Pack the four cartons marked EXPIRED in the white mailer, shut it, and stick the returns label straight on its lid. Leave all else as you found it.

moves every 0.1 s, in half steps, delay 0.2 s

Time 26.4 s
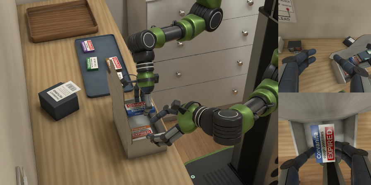C540 R500749523492600498472500596047t500468645i512532646m488532646e563699601 L508712460416553516508483598045t500532645i512470647m488470647e609699500

R502592504
R503570502
R502546501
R502522501
hold
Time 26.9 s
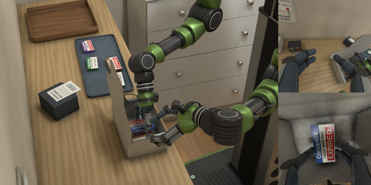C540 R500769523492600498472499596047t500468645i512532646m488532646e562698600 L508712460416553516508483598045t500532645i512470647m488470647e609699500

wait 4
R502498501
hold
hold
R502500501t500505499i500496499m500496499
Rt500501500i500499500m500499500
Rt500498500i500502500m500502500
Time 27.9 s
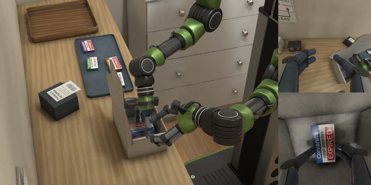C540 R501771523492600498472500596047t500468645i512532646m488532646e562698600 L508712460416553516508483598045t500532645i512470647m488470647e609699500

R502500501t500497500i500503500m500503500
Rt500497500i500504500m500504500
R502492501t500493500i500507500m500507500
R502454501t500488500i500511500m500512500
R499412504
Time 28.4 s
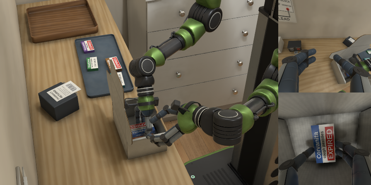C540 R501771523492600498472500596057t500463645i512537647m488537646e562698600 L508712460416553516508483598045t500532645i512470647m488470647e609699500

R498386518499504502500i500506500m500506500
R493386542498510503500
R485414577499522504500
R476444612498534506500
R469470634497540508500
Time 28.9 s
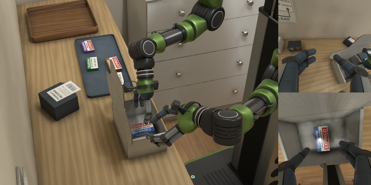C540 R499750529490599497478501597076t500453645i512546647m488546647e566699604 L508712460416552516508483598045t500532645i512470647m488470647e609699500

R463484642497544508500
R457498640498544506500
R451510638499546504500
R446520635499546504500
R441526634499546502500
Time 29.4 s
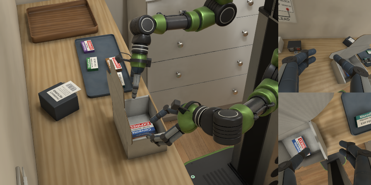C540 R491747559485599499509503600076t500453645i512546647m488546647e579698611 L508712461416552516508483598045t500532645i512470647m488470647e609699500

R440528633500546500500
R436528631498544499500
R434524632499544497500
R432522633501544496500
R432518633501542496500
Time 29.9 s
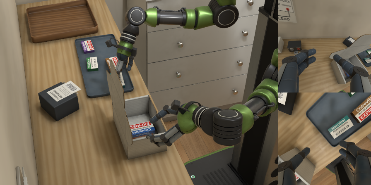C540 R477752587486599502542504591076t500453645i512546647m488546647e578699607 L508712460416553516508483598045t500532645i512470647m488470647e608699499

R432516633501542496500
R431516632499540494500
R431514632499540494500
R429516631499540494500
R429516631498540496500
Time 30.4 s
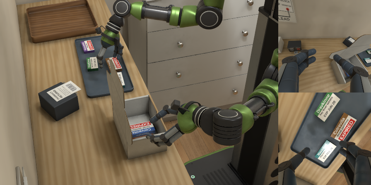C540 R462756616492600504568503573076t500453645i512546647m488546647e563699608 L508712460416553516508483598045t500532645i512470647m488470647e609699500

R429516628496538495500
R430514629496538495500
R432512630496538495500
R434510632496540495500
R435508630496540495500
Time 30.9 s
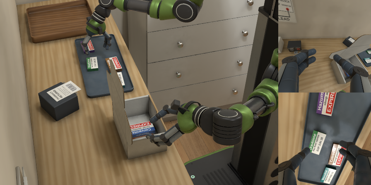C540 R446760644497600502587501550076t500453645i512546647m488546647e542694618 L508712461416553516508483598045t500532645i512470647m488470647e609699500

R441506624498538496500
R460502586498526499500
R482498544
hold
hold
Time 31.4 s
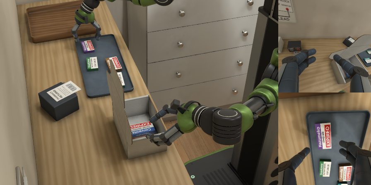C540 R435762667500600499596500528076t500453645i512546647m488546647e525685631 L508712461416553516508483598045t500532645i512470647m488470647e609699500

hold
R503498499
hold
R502512501t500506500i500495500m500495500
R502536501
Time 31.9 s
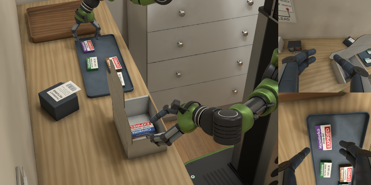C540 R435762667500600500596500528076t500453645i512546647m488546647e525685631 L508712461416553516508483598045t500532645i512470647m488470647e609699500

R503552499t500506500i500495500m500495500
R503556499t500505500i500495500m500495500
R503546499t500505500i500495500m500495500
R501532498t500505500i500495500m500495500
R503518499t500505500i500495500m500495500
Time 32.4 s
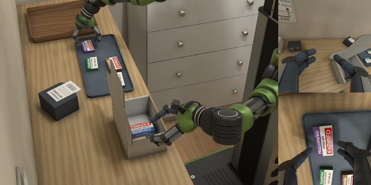C540 R435772667500600500596500528060t500461645i512539647m488539647e521682634 L508712461416553516508483598045t500532645i512470647m488470647e609699500

Rt500505500i500495500m500495500
Rt500505500i500495500m500495500
Rt500505500i500495500m500495500
R501498498t500501500i500495500m500495500
Rt500502500i500498500m500498500
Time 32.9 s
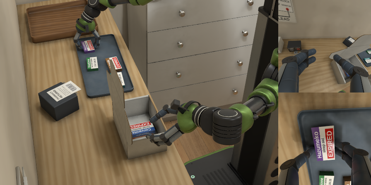C540 R435774667500600500596500528047t500467645i512532647m488532647e520680634 L508712461416553516508483598045t500532645i512470647m488470647e609699500

Rt500506499i500496499m500496499
Rt500511497i500493498m500493498
R502480497500498500500t500511497i500492498m500492498
R503448495t500511497i500491498m500491498
R514426476500492500500t500510498
R529422447500484500500
R544434419502474501500
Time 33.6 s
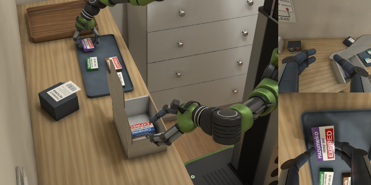C540 R435768666500600500595500530045t500470645i512531647m488531646e524684632 L508712461416553516508483598045t500532645i512470647m488470647e609699500

R553448398502468501500
R560460388501464503500
R562468385499462502500
R562472385499462502500
R564474386500464500500
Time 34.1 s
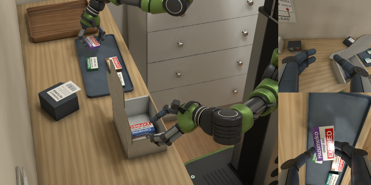C540 R446757645498600501586501551045t500470645i512531646m488531646e541694619 L508712461416553516508483598045t500532645i512470647m488470647e609699500

R565476385500464500500
R565478385502464501500
R563480383501462503500
R561482384499464502500
R561482384500464500500
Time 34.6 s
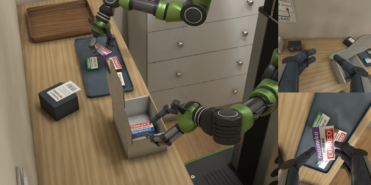C540 R461751617496600502566501575045t500470645i512531646m488531646e557698610 L508712461416553516508483598045t500532645i512470647m488470647e609699500

R559480386500464500500
R559478386499462502500
R559476386499464502500
R562476385499464502500
R564476386499464502500
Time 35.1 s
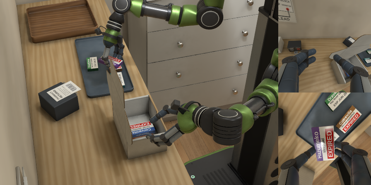C540 R472747594495600501546501589045t500470645i512531646m488531646e569699607 L508712460416553516508483598045t500532645i512470647m488470647e609699500

R563476388499464502500
R564478389499464502500
R564480389499462502500
R566482387499462502500
R561484384499462502500
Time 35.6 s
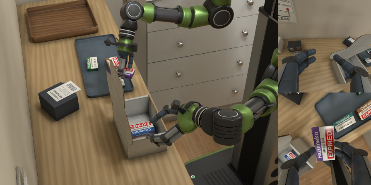C540 R487742567493600500517501599045t500470645i512531646m488531646e576699609 L508712460416553516508483598045t500532645i512470647m488470647e609699500

R556488380499462502500
R546494376499462502500
R537500375499462502500
R530504372500464500500
R524506371500464500500
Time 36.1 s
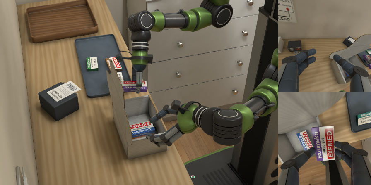C540 R498741540492600499488500599045t500470645i512531646m488531646e571699608 L508712460416553516508483598045t500532645i512470647m488470647e609699500

R518504393500470500500
R510502436
hold
R502500497497498501500
hold
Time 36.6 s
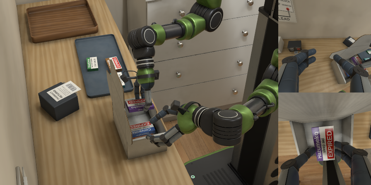C540 R501742523492600498472499596045t500470645i512531646m488531646e562699600 L508712460416553516508483598045t500532645i512470647m488470647e609699500

hold
hold
hold
hold
R499500502
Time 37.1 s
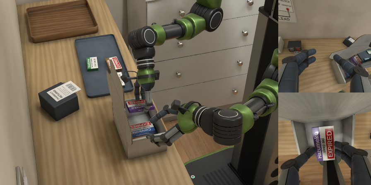C540 R501742523492600497472500596045t500470645i512531646m488531646e562699601 L508712460416553516508483598045t500532645i512470647m488470647e609699500

hold
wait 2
R502542501
R502584501
R503618502
R502618504
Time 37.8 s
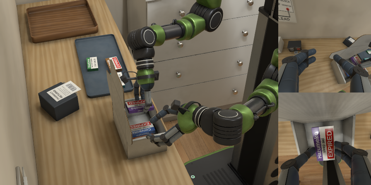C540 R500745523492600497472500596045t500470645i512531646m488531646e563699601 L508712460416553516508483598045t500532645i512470647m488470647e609699500

R502594504
R502562504
R502530501
hold
hold
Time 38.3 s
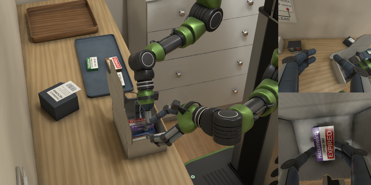C540 R500767524492600498472500596045t500470645i512531646m488531646e562699601 L508712460416553516508483598045t500532645i512470647m488470647e609699500

hold
hold
R502502501t500508499i500493499m500493499
Rt500503500i500498500m500498500
R502502501t500499500i500501500m500501500
Rt500498500i500502500m500502500
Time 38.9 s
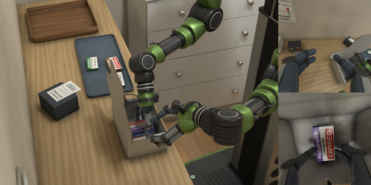C540 R500767523492600498472500596046t500469645i512532647m488531646e562699600 L508712460416553516508483598045t500532645i512470647m488470647e609699500

Rt500497500i500503500m500503500
R502492501t500496500i500504500m500504500
R501454503t500488500i500511500m500511500
R500414507500502500500t500485500i500514500m500514500
R496394534500512500500
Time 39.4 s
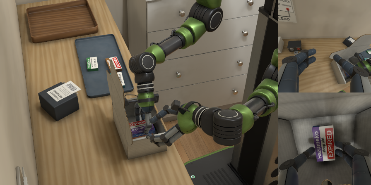C540 R501763523492600497472500596063t500460645i512540647m488540647e563699601 L508712460416553516508483598045t500532645i512470647m488470647e609699500

R491402566500524500500
R485426603500536500500
R477452628501546498500
R471474640499552497500
R464486643499554497500
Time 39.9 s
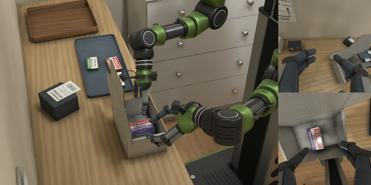C540 R497746542492600499495501600080t500451645i512548647m488548646e570699608 L508712460416552516508483598045t500532645i512470647m488470647e609699500

R460498643499556497500
R454504641502558497500
R453512642502560497500
R451514641502560497500
R453518642499562497500
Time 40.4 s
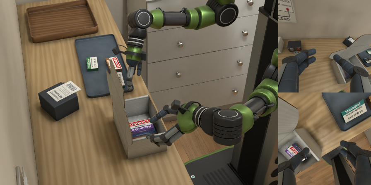C540 R489746569494600501532501595080t500451645i512548647m488548646e580698610 L508712460416553516508483598045t500532645i512470647m488470647e608699500

R453522642499562497500
R451528641499564497500
R451536638499564497500
R450542636499564497500
R450548636501562498500
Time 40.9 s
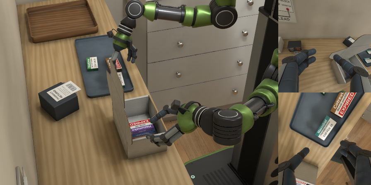C540 R478751599498600501572501569080t500451645i512548647m488548646e578699606 L508712460416553516508483598045t500532645i512470647m488470647e608699500

R451550634501562498500
R454550626498560499500
R469534591500542500500
R484518547500522500500
hold
